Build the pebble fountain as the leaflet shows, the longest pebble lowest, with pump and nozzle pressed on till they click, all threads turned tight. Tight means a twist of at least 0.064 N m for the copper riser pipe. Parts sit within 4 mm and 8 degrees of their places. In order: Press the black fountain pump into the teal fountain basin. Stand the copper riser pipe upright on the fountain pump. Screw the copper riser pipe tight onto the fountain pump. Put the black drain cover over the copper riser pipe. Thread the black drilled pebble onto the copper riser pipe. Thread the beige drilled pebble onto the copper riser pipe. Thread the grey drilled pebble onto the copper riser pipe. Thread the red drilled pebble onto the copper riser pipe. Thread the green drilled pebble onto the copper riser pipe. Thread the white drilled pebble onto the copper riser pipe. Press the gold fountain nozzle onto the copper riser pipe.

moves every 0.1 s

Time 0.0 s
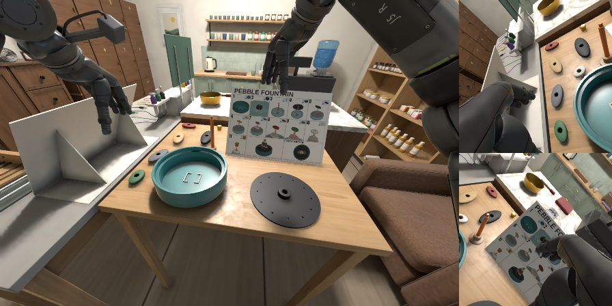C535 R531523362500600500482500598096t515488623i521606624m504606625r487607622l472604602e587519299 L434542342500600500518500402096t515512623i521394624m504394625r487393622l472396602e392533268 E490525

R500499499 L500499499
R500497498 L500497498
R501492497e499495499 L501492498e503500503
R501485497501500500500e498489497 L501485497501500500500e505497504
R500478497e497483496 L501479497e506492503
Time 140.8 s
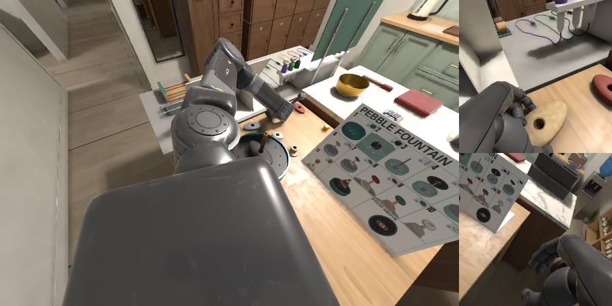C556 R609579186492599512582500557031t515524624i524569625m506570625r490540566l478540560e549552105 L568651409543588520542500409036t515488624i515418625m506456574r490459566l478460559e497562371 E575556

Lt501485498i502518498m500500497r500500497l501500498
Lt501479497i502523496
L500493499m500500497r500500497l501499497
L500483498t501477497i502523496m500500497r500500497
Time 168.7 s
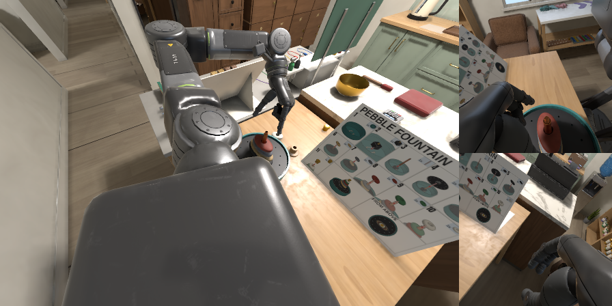C556 R609579186492599512582500557031t515524624i524569625m506570625r490540566l478540560e549552105 L534596345466588467433501574066t516510624i515402626m506456570r490459561l478460555e462549366 E575556

L477484525500466500500i500494498m500501504r500500502l501501504
L475492526500466500500r500500502
L474499526500466500500r500500502
L475504526500466500500r500500502
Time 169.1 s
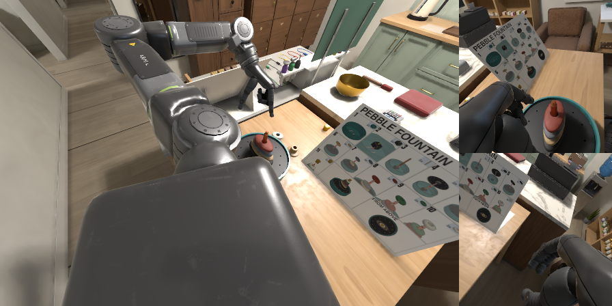C556 R609579186492599512582500557031t515524624i524569625m506570625r490540566l478540560e550552105 L523592356488588454404501528067t516510623i515399625m506457574r490459564l479461559e442544354 E575556

L475510525500466500500
L475515524500466501500r500500501
L477519521500467501500
L478522520501466501500
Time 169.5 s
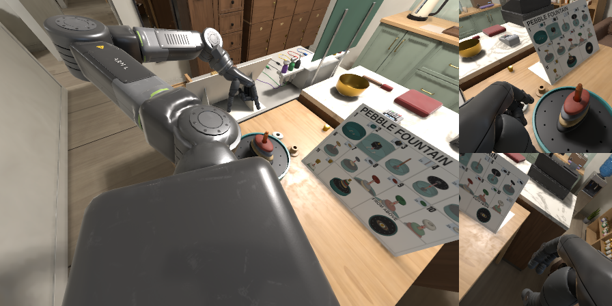C556 R609579186492599512582500557031t515524624i524569625m506570625r490540566l478540560e550552105 L514599366510588453402501480067t516510623i515399625m506457574r490459565l479461559e429540340 E575556

L481524517501466500500
L482526515501466500500
L484528513500466500500
L485531512500466501500
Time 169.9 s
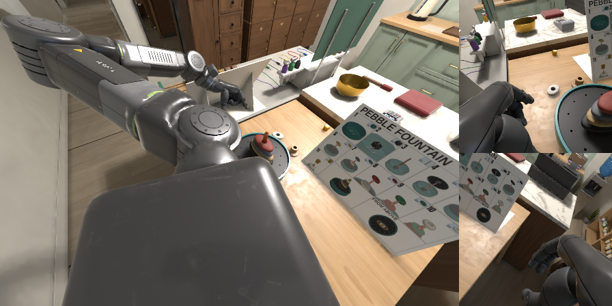C556 R609579187492599512582500557031t515524624i524569625m506570625r490540566l478540560e550552105 L508609372529588462419501441067t516510623i515399625m506457574r490459566l479461559e422538329 E575556

L488532510500466501500
L490532509501466501500
L491533507501466500500
L493534506501466500500
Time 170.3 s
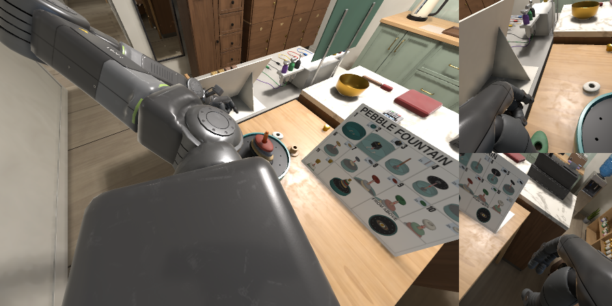C556 R609579187492599512582500557031t515524624i524569625m506570625r490540566l478540560e550552105 L503622376543588479456500410067t516510623i515399625m506457574r490459566l479461559e426529331 E575556

L495535504500466500500e544482547
L496536502500466501500
L498534501500469501500
L499529500500473501500
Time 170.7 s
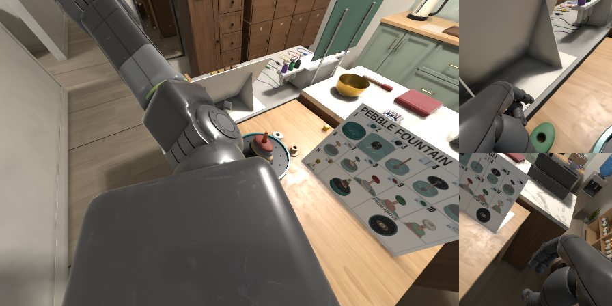C556 R609579186492599512582500557031t515524624i524569625m506570625r490540566l478540560e550552105 L501638378548588503506500400067t516510623i515399625m506457574r490459566l479461559e441527348 E575556

L500518499500483501500
hold
hold
L502499500
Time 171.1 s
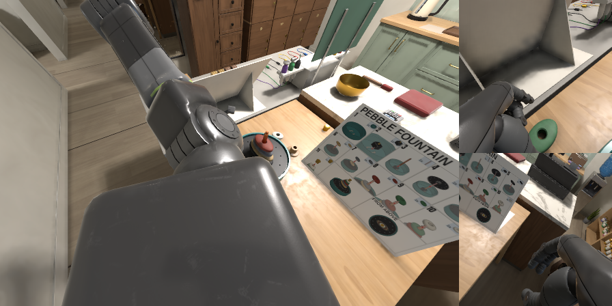C556 R609579186492599512582500557031t515524624i524569625m506570625r490540566l478540560e550552105 L501641378547588508516500401067t516510623i515399625m506457574r490459566l479461559e445532353 E575556

hold
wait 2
L502500501
hold
L502499500
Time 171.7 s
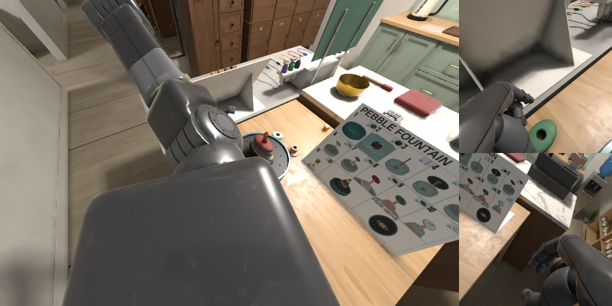C556 R609579186492599512582500557031t515524624i524569625m506570625r490540566l478540560e550552105 L501641378547588507516500401067t516510623i515399625m506457574r490459566l479461559e446532353 E575556

hold
hold
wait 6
L501507500
L500514500e513509512
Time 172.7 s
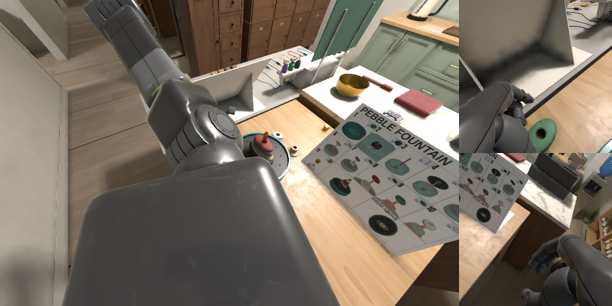C556 R609579187492599512582500557031t515524624i524569625m506570625r490540566l478540560e550552105 L501643378547588507516500401067t516510623i515398625m506457574r490459566l479461559e446533354 E575556

L501519500
L501518500
L501517500
L500513500
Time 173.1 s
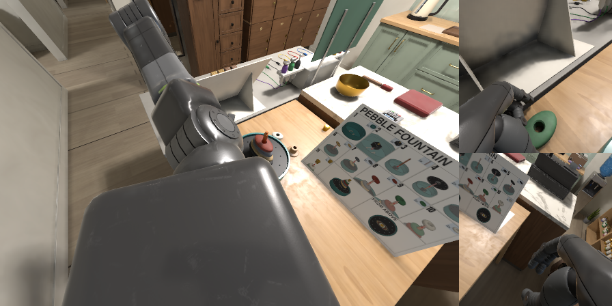C556 R609579186492599512582500557031t515524624i524569625m506570625r490540566l478540560e550552105 L501650378547588507515500401068t516510623i515398625m506457574r490459566l479461559e452539359 E575556

L501507500
hold
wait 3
L500500500
hold
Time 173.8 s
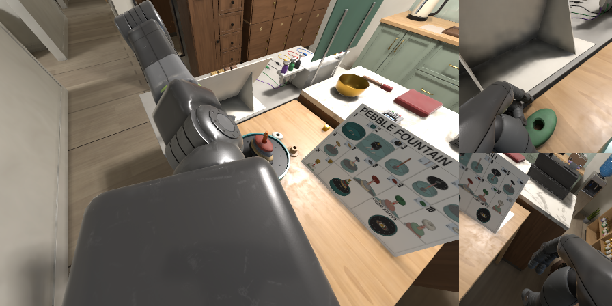C556 R609579186492599512582500557031t515524624i524569625m506570625r490540566l478540560e550552105 L501652378547588507516500401068t516510623i515398625m506457574r490459566l479461559e453540360 E575556

hold
L500499500
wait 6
Lt499497501i499501500
Lt499491501i499505501
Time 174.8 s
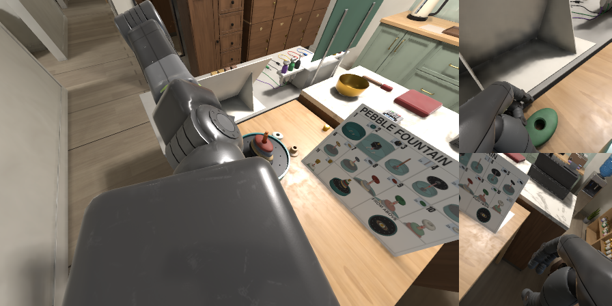C556 R609579186492599512582500557031t515524624i524569625m506570625r490540566l478540560e550552105 L501652378547588507516500401065t515509624i515400625m506457574r490459566l479461559e453540360 E575556

L502499499
hold
Lt500496500i500497499
Lt500496500
Lt500496500
Lt500496500
Lt500496500i500491498
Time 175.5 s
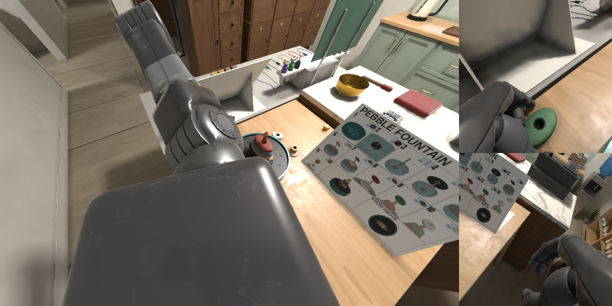C556 R609579186492599512582500557031t515524624i524569625m506570625r490540566l478540560e550552105 L501652378547588507516500401050t515497624i515407627m506457574r490459566l479461559e453540360 E575556

Lt500496500
Lt500496500
Lt500496500
Lt500496500
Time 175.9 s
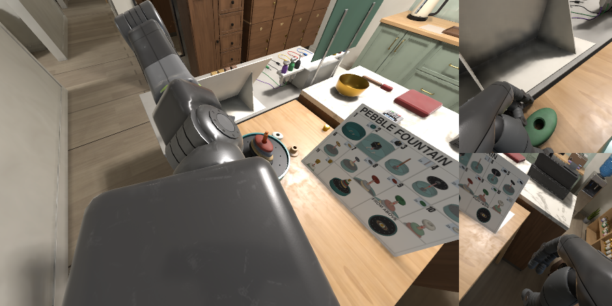C556 R609579186492599512582500557031t515524624i524569625m506570625r490540566l478540560e550552105 L501652378547588507516500401049t515492624i515399625m506457574r490459566l479461559e453540360 E575556

Lt500496500
Lt500497500
Lt500497500
Lt500497500
hold
Lt500498500
Lt500498500
hold
Lt500498500
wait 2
Lt499498500
hold
Lt500499500
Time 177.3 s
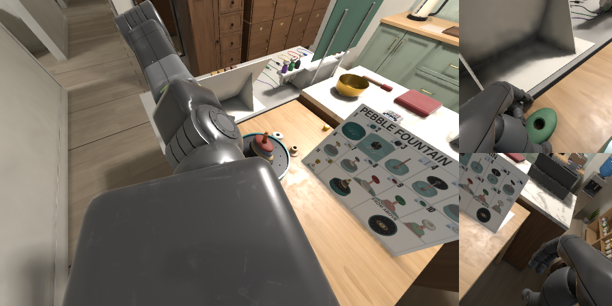C556 R609579186492599512582500557031t515524624i524569625m506570625r490540566l478540560e550552105 L501652378547588507516500401041t515484625i515399625m506457574r490459566l479461559e453540360 E575556

Lt500499500
hold
Lt500500499i500503501
Lt500493499i500510503m500500498r500500498l500499499
Lt501485497i501518503m500500497r500500497l501500497
Lt501482496i501520502m500500497l501500497
Lt501485497i501516501m500500497r500500497l501500497
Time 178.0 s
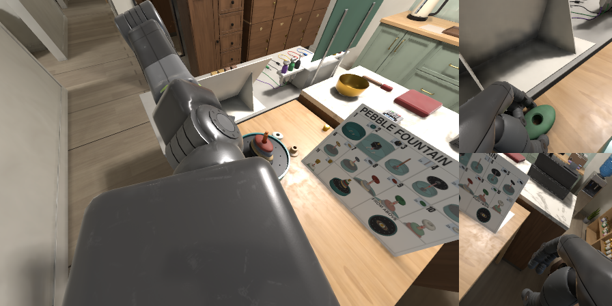C556 R609579186492599512582500557031t515524624i524569625m506570625r490540566l478540560e550552105 L501652378547588507516500401022t516472622i516414628m506457571r490459563l479461557e453540360 E575556

Lt501489498i501513499m500500497r500500497
Lm500500497l500500498
Lt501489497i500513498m500500497r500500497l500500498
Lt501487496i500514498m500500497l500500498
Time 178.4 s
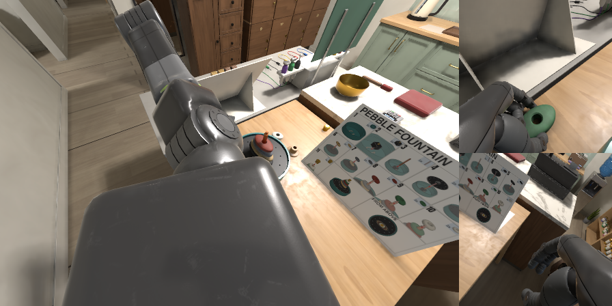C556 R609579186492599512582500557031t515524624i524569625m506570625r490540566l478540560e550552105 L501652378547588507516500401020t515471623i516415627m506456567r490460560l479461554e453540360 E575556

Lt501486496i500515498m500500497r500499497l500499498
L501492500t502485496i501516498m500500497l500499498
L501481500i501517498m500499498
L503467497500507500500t502483495i501518498m500499498r499499499l500499499
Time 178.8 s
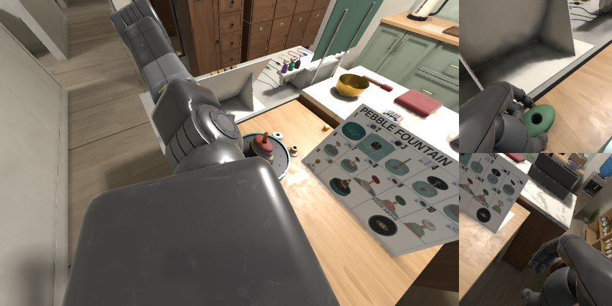C556 R609579186492599512582500557031t515524624i524569625m506570625r490540566l478540560e550552104 L501648378547588507516500401020t515471623i515415626m506456564r491459557l479460552e451538358 E575556

L507457493500518500500
L511450489500526500500e474455463
L514447486500530500500t502482495i502519498r500499499l500499499e472459456
L517448484500532500500
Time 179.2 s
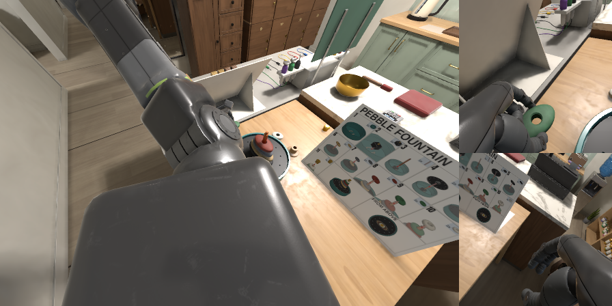C556 R609579186492599512582500557031t515524624i524569625m506570625r490540566l478540560e550552105 L505630374546588493485500401020t515471623i515415626m506455563r490458556l478459551e442521345 E575556

L518449483500533499500
L519452481500533500500
L519454479500532500500
L522455477500532500500e466538472
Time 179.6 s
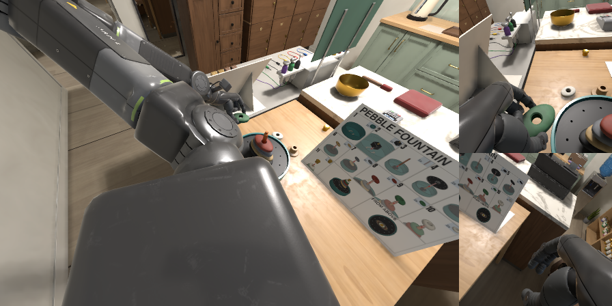C556 R609580187492599512582500557031t515524624i524569625m506570625r490540566l478540560e550552105 L512610365538589473442500418020t515470623i516415626m506455563r490457556l478458551e427520327 E575556

L524457475500533500500e480535490
L528460472499533500500e494527508
L532464469499533499500e504521521
L535474465499533499500
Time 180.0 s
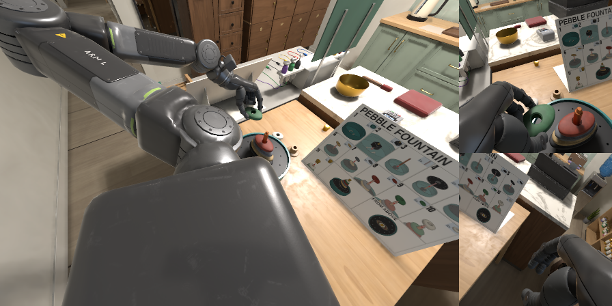C556 R609579187492599512582500557031t515524624i524569625m506570625r490540566l478540560e550552105 L522594353522589460412500452020t515470623i516415626m506455563r490457556l478458551e424531328 E575556

L536485463499532499500
L530499468499527500500
L521510478499521500500
L511512489500512499500
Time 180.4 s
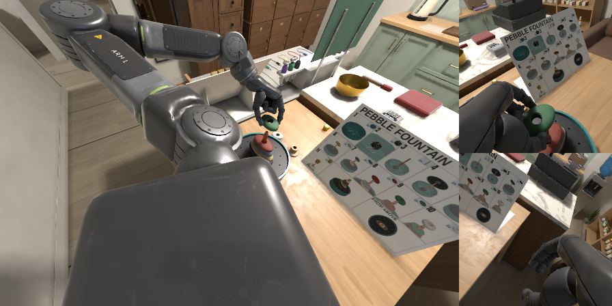C556 R609580186492599512582500557031t515524624i524569625m506570625r490540566l478540560e549552105 L532593340505588454401499489020t515470623i516415626m506455563r490457556l478458551e432536343 E575556

L505506496500505499500
L501500499
hold
hold
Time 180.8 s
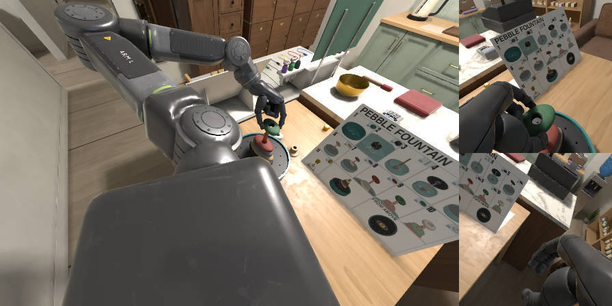C556 R609579186492599512582500557031t515524624i524569625m506570625r490540566l478540560e549552105 L533594339503588454400500493020t515470623i516415626m506455563r490457556l478458551e434537344 E575556

Lt502481494
hold
L502500501
L502500501
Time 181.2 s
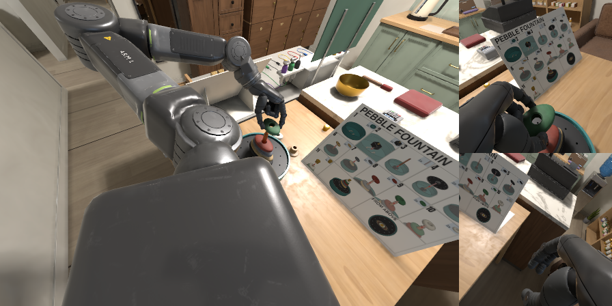C556 R609579186492599512582500557031t515524624i524569625m506570625r490540566l478540560e550552105 L533594339504588453400500493020t515470623i516415626m506455563r490457556l478458551e434537345 E575556

hold
hold
L498503499499496502500
L494506498499492503500
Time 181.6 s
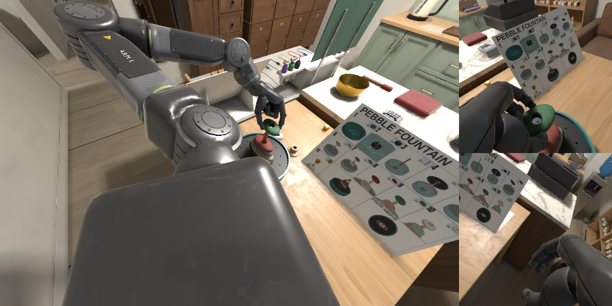C556 R609579186492599512582500557031t515524624i524569625m506570625r490540566l478540560e549552105 L532595339504588453401499490020t515470623i516415626m506455563r490457556l478458551e434537344 E575556

L494510498499492502500
L496512498499495501500
L499515499500498501500
L501516501
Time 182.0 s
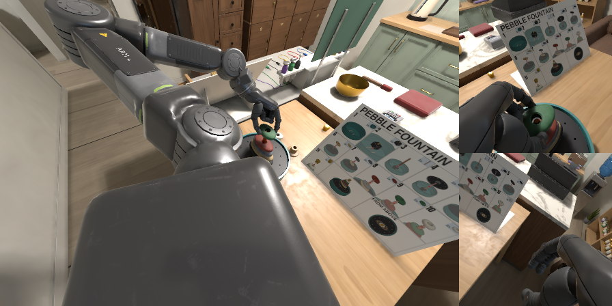C556 R609579186492599512582500557031t515524624i524569625m506570625r490540566l478540560e550552105 L531601339505588453401497483020t515470623i516415626m506455563r490457556l478458551e433535343 E575556

L502521501
L501524500
L501520500
L501513500t503481493i501520498
